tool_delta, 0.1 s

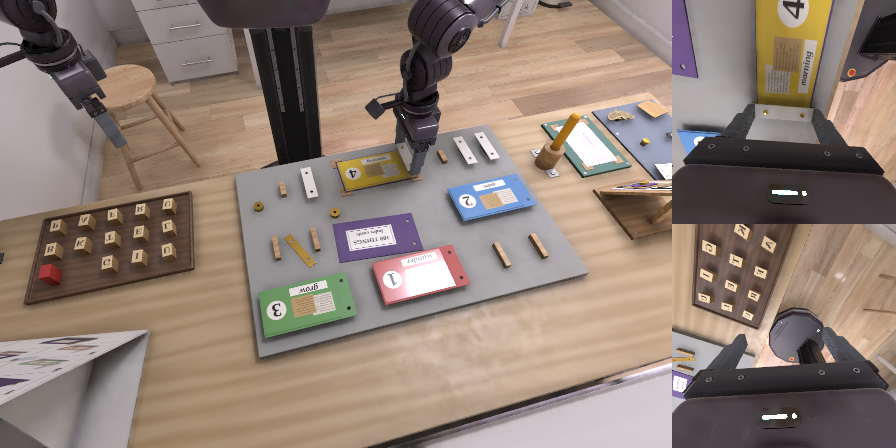R -422 446 509, 0 100 0, -67 0 74, 110. L 141 580 550, 0 100 0, -24 0 97, 81. Base. Camera 629, -2 84 54, 100 2 0

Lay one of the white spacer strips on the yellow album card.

R500500500 L500499505500500500495 B500500500
